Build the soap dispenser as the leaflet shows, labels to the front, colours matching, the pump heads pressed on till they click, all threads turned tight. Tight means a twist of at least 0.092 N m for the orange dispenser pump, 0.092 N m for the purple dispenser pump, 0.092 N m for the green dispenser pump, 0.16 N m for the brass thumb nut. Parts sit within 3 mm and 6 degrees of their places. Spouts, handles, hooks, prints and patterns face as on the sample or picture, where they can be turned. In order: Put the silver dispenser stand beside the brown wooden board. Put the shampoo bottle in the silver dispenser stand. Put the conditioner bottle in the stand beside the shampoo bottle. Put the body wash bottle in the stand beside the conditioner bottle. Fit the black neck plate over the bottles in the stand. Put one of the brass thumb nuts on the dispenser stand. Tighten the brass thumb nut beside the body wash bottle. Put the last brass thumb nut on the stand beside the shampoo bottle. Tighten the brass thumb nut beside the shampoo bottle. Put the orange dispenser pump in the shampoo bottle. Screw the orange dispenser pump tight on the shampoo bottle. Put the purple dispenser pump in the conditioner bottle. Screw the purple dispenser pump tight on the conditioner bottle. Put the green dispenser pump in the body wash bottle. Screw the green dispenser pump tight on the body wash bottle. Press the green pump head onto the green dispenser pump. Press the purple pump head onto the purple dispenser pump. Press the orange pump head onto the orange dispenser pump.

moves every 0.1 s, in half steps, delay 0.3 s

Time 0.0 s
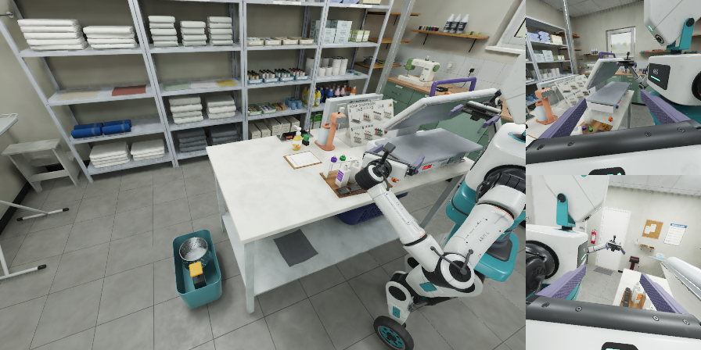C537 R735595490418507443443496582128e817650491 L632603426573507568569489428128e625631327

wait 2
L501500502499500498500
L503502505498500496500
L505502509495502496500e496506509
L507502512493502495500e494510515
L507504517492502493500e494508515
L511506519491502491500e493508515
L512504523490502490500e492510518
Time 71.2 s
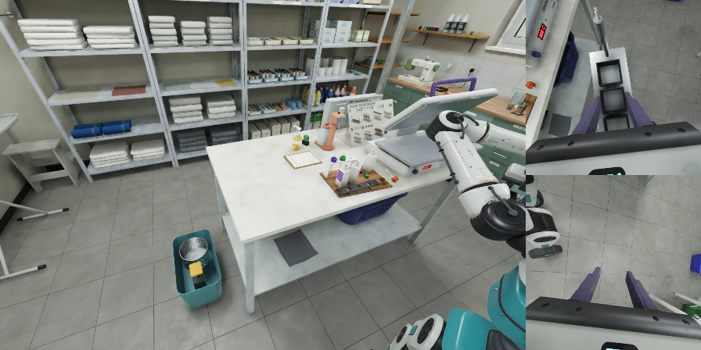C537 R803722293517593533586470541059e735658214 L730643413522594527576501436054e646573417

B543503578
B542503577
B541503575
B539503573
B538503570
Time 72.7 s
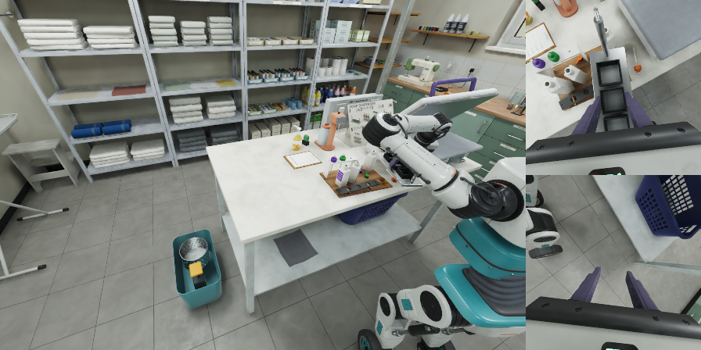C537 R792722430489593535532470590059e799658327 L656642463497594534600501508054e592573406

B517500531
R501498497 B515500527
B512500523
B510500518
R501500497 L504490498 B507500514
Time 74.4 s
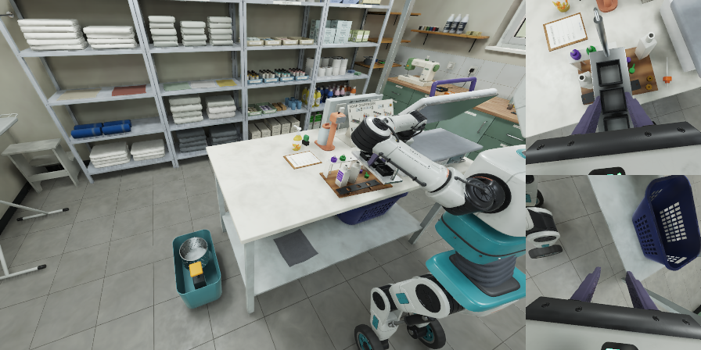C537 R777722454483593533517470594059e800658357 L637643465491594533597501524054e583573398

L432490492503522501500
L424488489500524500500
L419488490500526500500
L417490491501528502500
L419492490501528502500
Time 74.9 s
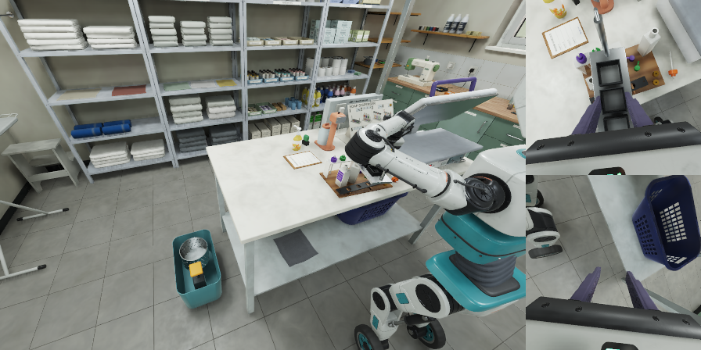C537 R777722454483593533517470594059e800658357 L624642464497594534600500507054e574581384

L419492490501528502500e489522447
L419492490503530501500e494520460
L420492491503532501500e495518466
L419496490501530502500
L422500490502530504500
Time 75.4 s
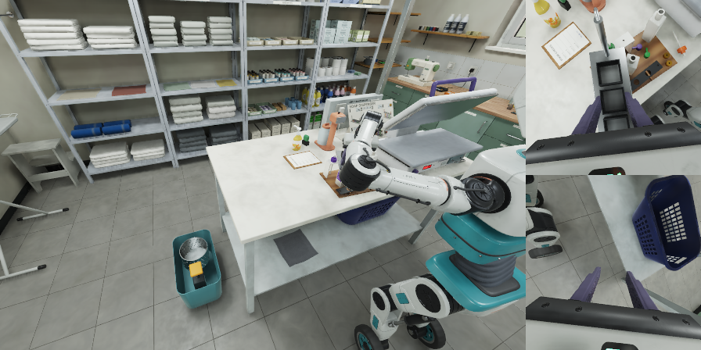C537 R777722454483593533517470594059e800658357 L598642461509594533597500475054e570590368

L425506488501532502500
L431514490501534502500
L436522492501534502500
L440528490501534502500
L442532491501532502500
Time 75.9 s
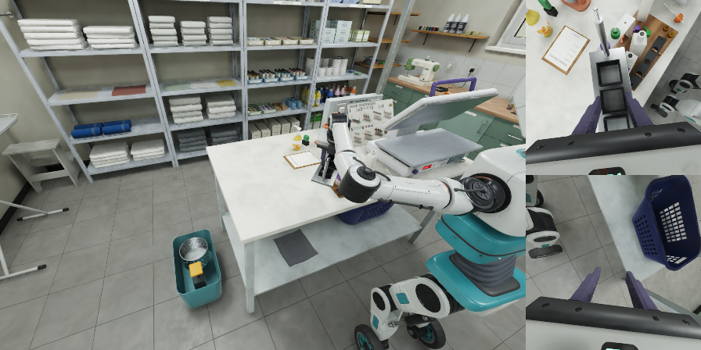C537 R777722454483593533517470594059e800658357 L576646459519594529584500445054e569593365

L450536491501532502500
L458540494501530502500
L469546494501528502500
L481550494500524500500e502506533
L490552494500520500500e502508529
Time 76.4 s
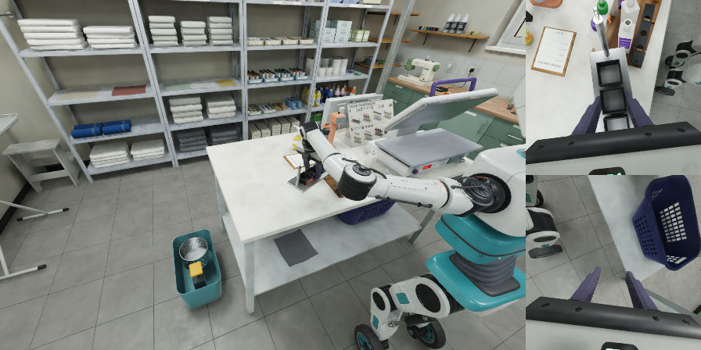C537 R777722454483593533517470594059e800658357 L562657457527594522564500423054e569595372

L494550497501518502500e502510524
L495544496499512503500
L496534497501506502500
L499528498500504500500
L501520497
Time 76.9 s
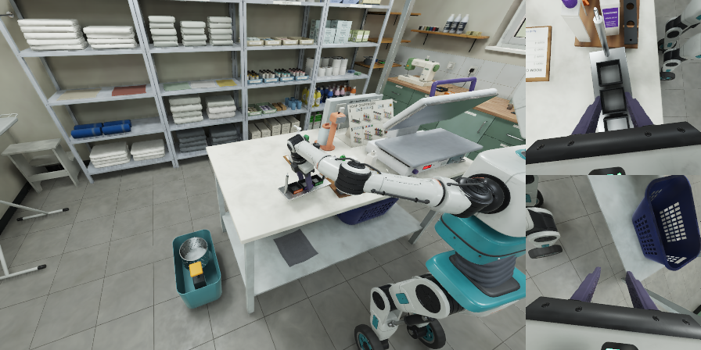C537 R777722454483593533517470594059e800658357 L557675456530594516545500411054e570598379

L502512499
L502506499
hold
hold
hold
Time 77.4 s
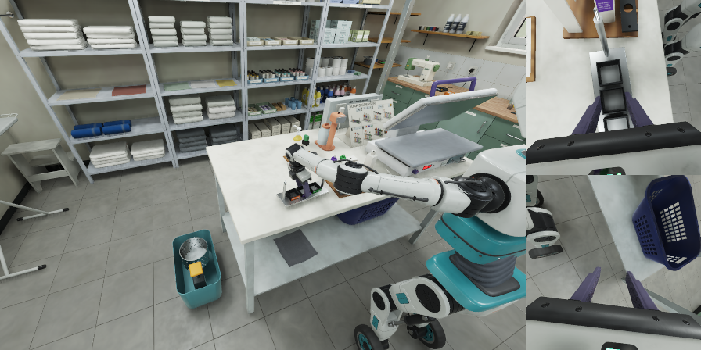C537 R777722454483593533517470594059e800658357 L557683456530594515544500410054e570601381

L499490498
hold
L501494497
L502496499
L502498499
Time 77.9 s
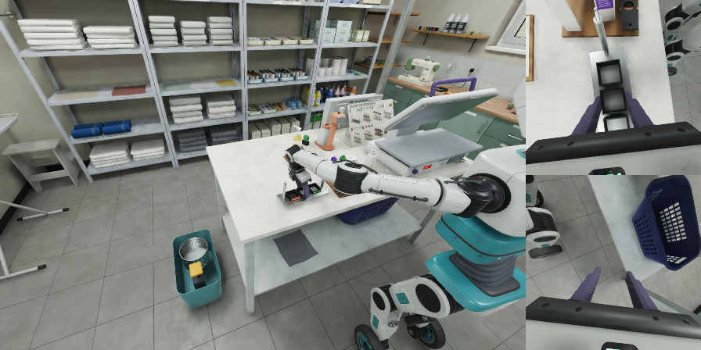C537 R777722454483593533517470594059e800658357 L557684456530594515544500410054e570601381

L500500500
L499502498
L499506498
hold
L499492498
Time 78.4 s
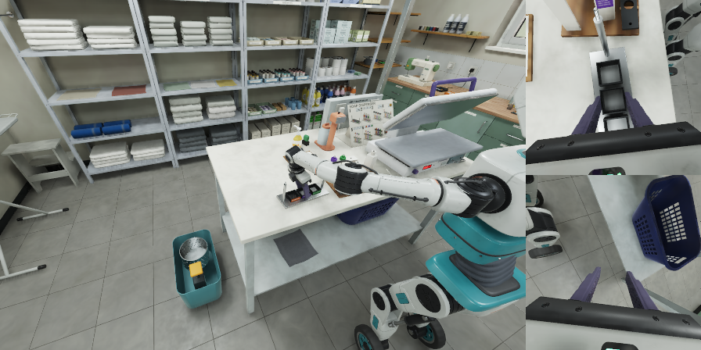C537 R777722454483593533517469594059e800658357 L557685456531594515544500410054e570602382

hold
hold
hold
hold
hold
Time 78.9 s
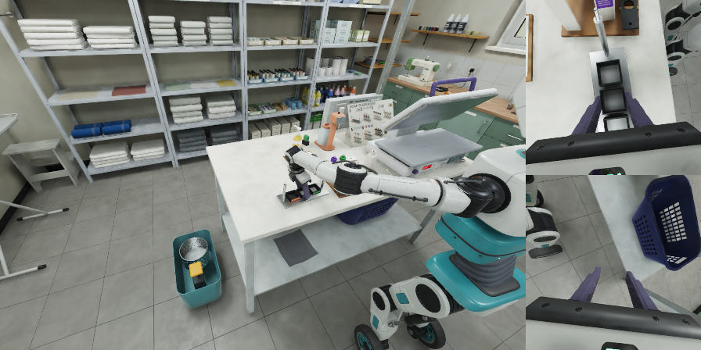C537 R777722454483593533517470594059e800658357 L557685456531594515544500410054e570602381

L502500499500500500514
hold
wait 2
L498500496
L495492496
L493478495
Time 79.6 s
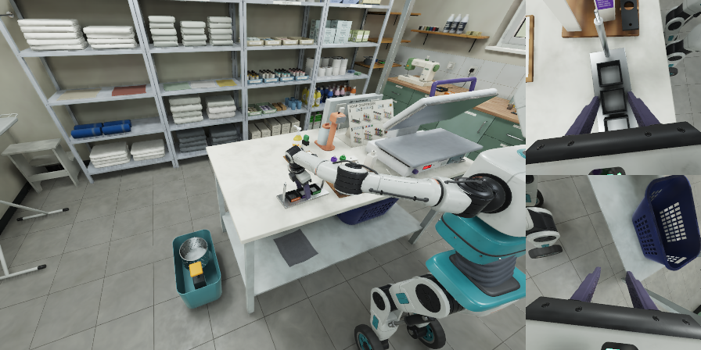C537 R777722454483593533517469594059e800658357 L557684456531594516544501410068e570602381

L493462495497498499500
L499450498496492500493
L519444506492476502500
L540440515489460504500
L562438525484448504500
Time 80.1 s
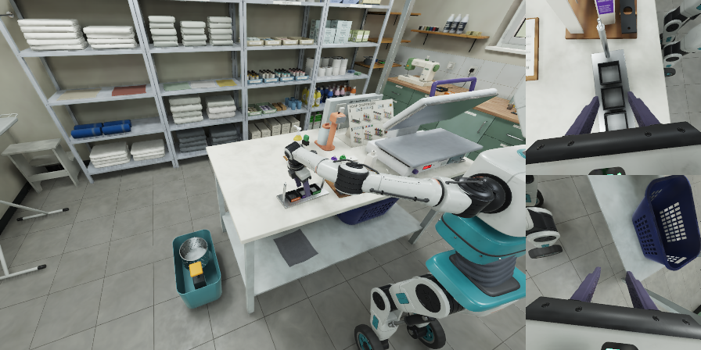C537 R777722454483593533517469594059e800658357 L557675455530594515549499413068e570599380

L577440533483438502500
L584440534484432504500e506464511
L584438534487430505500
L584440534489428504500
L587448534489428504500
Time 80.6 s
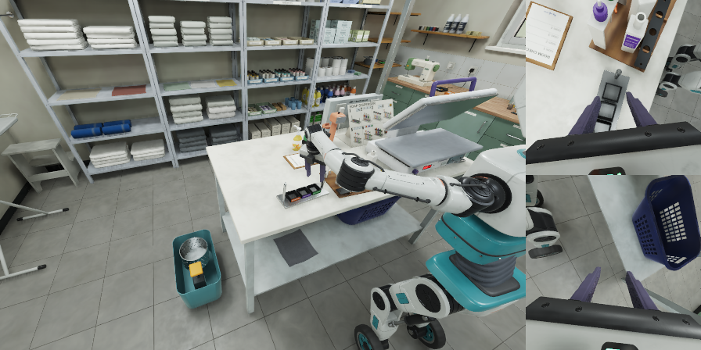C537 R777722454483593533517470594059e800658357 L576658463516598514588492453061e570591378

L590460535491428505500
L594472538494428506500e533456560
L597484540497428504500e541454566
L600494541500428504500
L599500539500428504500
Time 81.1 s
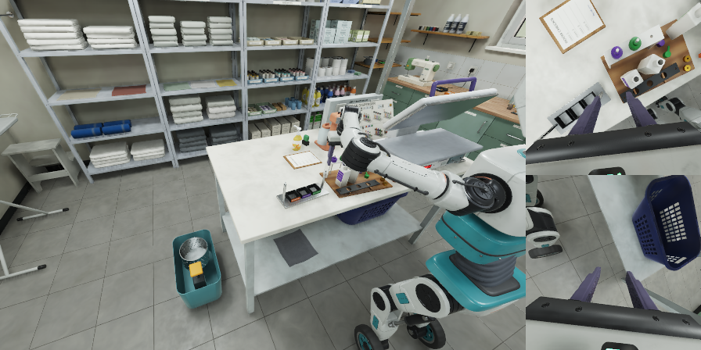C537 R777722454483593533517469594059e800658357 L601646473501599513598496520061e576580391

L596502538503430505500
L583510535503438505500
L563518527505450504500
L537522518504466503500
L517520511503480501500
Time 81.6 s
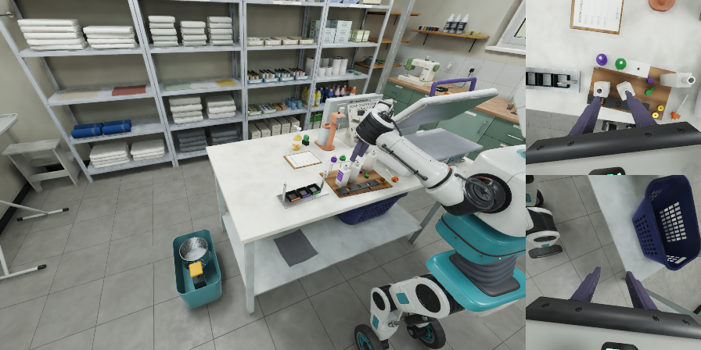C537 R777722454483593533517470594059e800658357 L626647483488599510567501574061e593571412

L505512504
hold
hold
hold
L496508502
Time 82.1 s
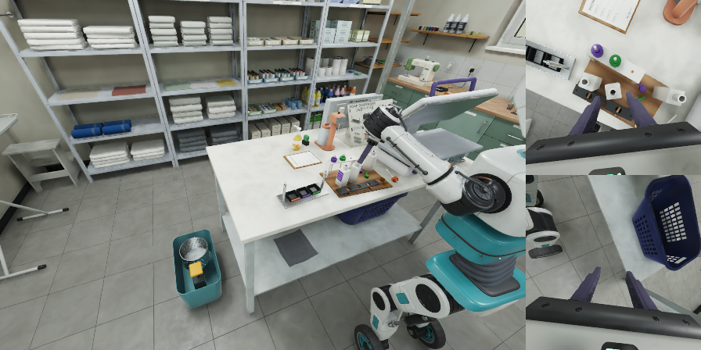C537 R777722454483593533517469594059e800658357 L630651485485598510557500582061e598571417

L496518505500504500500
L494530506e500508504
L494536506500504500500
L495538503
L495540503
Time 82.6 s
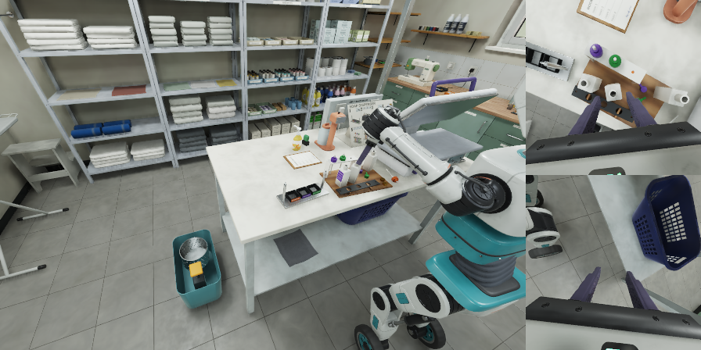C537 R777722454483593533517469594059e800658357 L629655486486598511559500581061e598573418

L493538504
L496536505
L497528504
L497518504
L498508501
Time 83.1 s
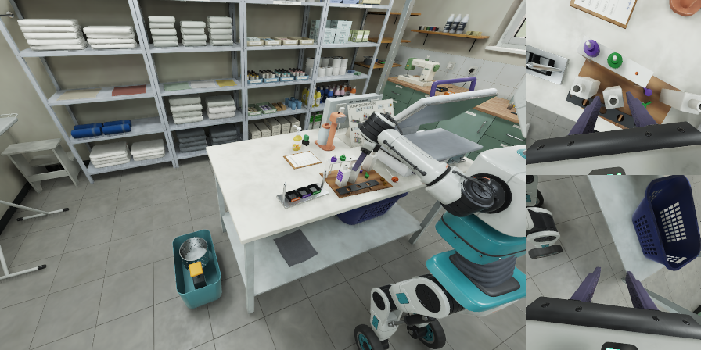C537 R777722454483593533517469594059e800658357 L628665487486598511560500580061e598578420

hold
hold
L500500500500500500478
hold
hold
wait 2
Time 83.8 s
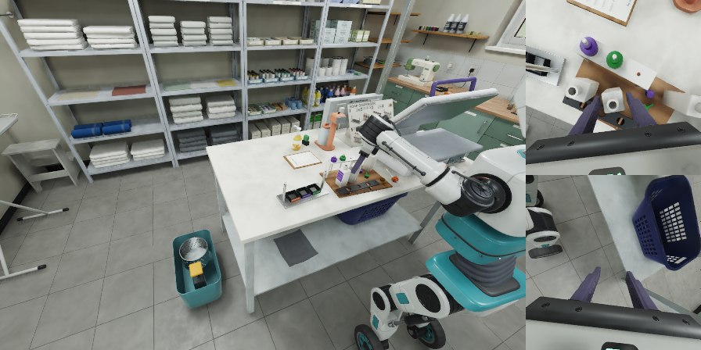C537 R777722454483593533517469594059e800658357 L627668488486598511560500580061e598579421

hold
hold
L500500500500500500492
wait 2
L500486500
L500470500500504500500
L500446500497512499500
L500424500497520499500
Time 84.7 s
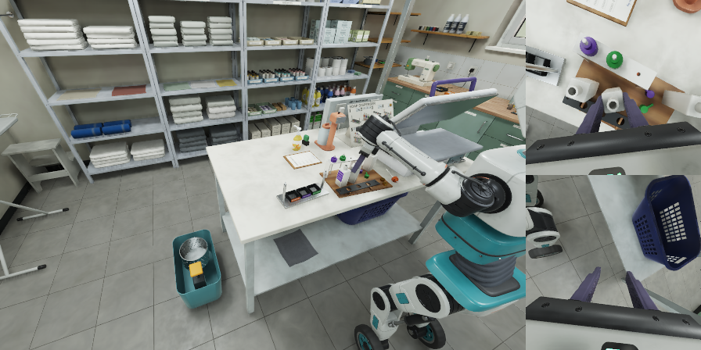C537 R777722454483593533517470594059e800658357 L627666488486598511560500580044e598579420

L500404500496532497500
L499394498495544498500
L487400493495550498500e496466477
L473416488495550498500
L445444475495552498500
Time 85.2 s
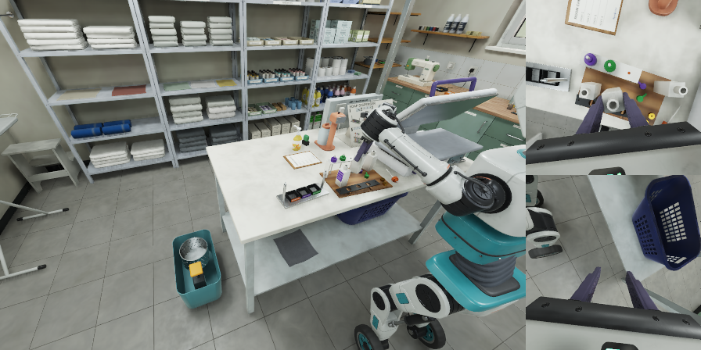C537 R777722454483593533517469594059e800658357 L627642487490599511581501558044e596571415

L421472464496552497500
L405490456496552497500
L397496454497552499500
L394500453499552498500
L393502451499554498500
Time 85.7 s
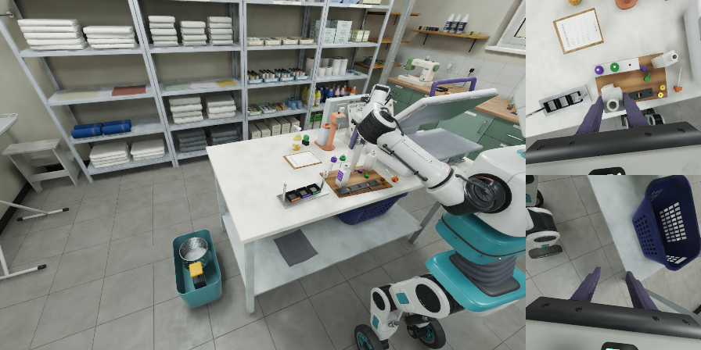C537 R777722454483593533517469594059e800658357 L610631479497599510598501517044e586571402

L396504452499554498500e468524447
L397510454499552498500e476522452
L400520455502552499500e479526457
L403534455502552499500
L404544457502554499500
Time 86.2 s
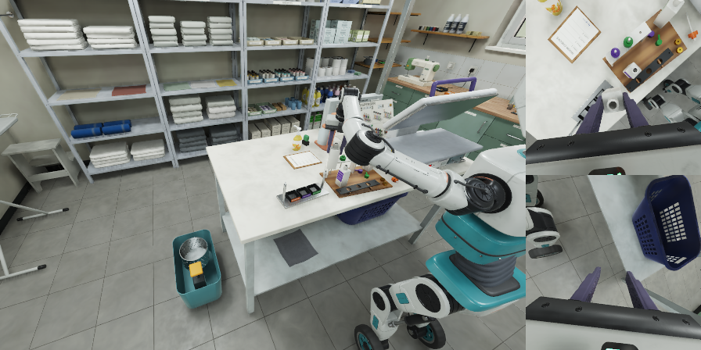C537 R777722454483593533517469594059e800658357 L581632466505599510595498467044e575579386

L406552458504554498500
L411554458505552497500
L414554460506550499500
L431556469504542500500
L452556479504534500500
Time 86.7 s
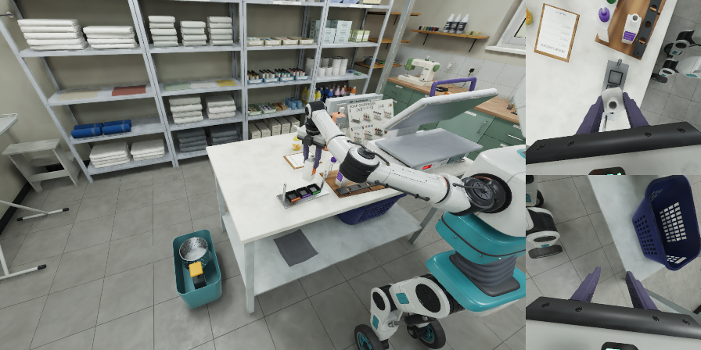C537 R777722454483593533517469594059e800658357 L552646453514599509563498423044e571588378

L474546489503522501500
L491534496501510502500
L500518500
hold
hold
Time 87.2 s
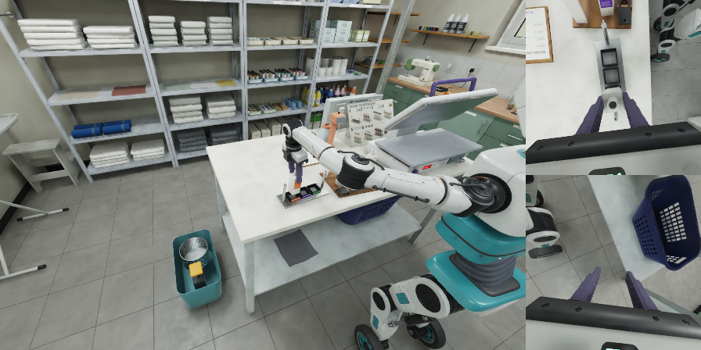C537 R777722454483593533517469594059e800658357 L543658449516598508545500411044e570593379

hold
L500504500
L500508500
L501510502
L501510502
L500510500
L500512500
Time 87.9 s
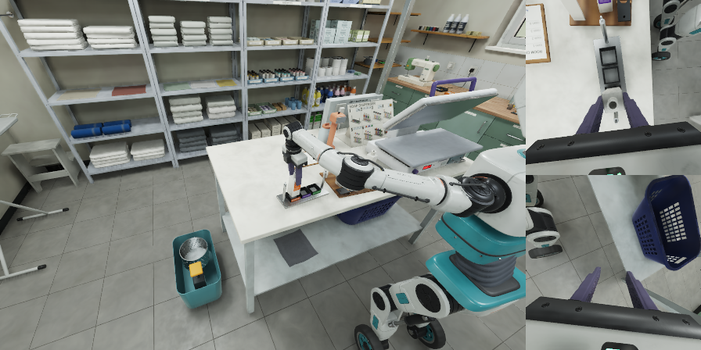C537 R777722454483593533517469594059e800658357 L543660449516598508545500411044e570594379

L500512500
L500510500
L500510500
L500510500
L500512500
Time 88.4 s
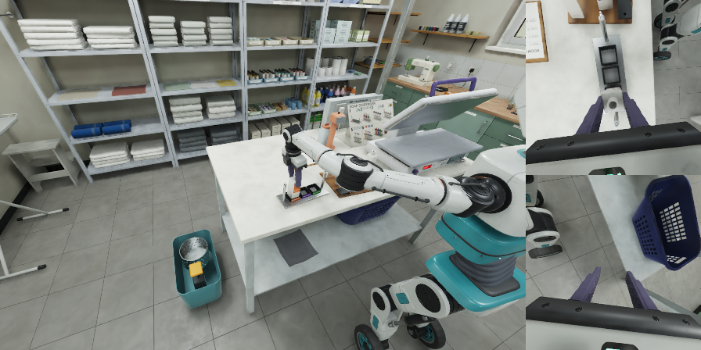C537 R777722454483593533517469594059e800658357 L543663449516598508545500410044e570595379

L500512500
L500510500
L500506500
hold
hold
